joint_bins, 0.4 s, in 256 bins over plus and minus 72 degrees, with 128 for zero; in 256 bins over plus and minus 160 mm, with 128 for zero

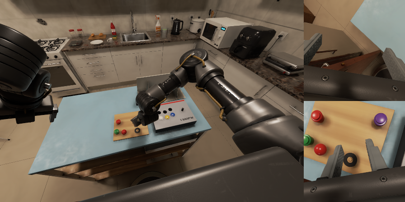R joints 92 4 -117 117 -59 -44 -11, 480 -3 119, 50 26 -83, 46 -89 1, 40. L joints 147 15 -138 139 -75 25 -153, 382 353 382, 5 62 -78, 41 -73 -55, 110. Torso joints 847. Base. Camera 127 -18 680, 64 -14 -75, -22 -98 0

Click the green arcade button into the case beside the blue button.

125 112 133 108 137 137 107 93 128 128 128 128 128 128 128 255 128 128 128 128
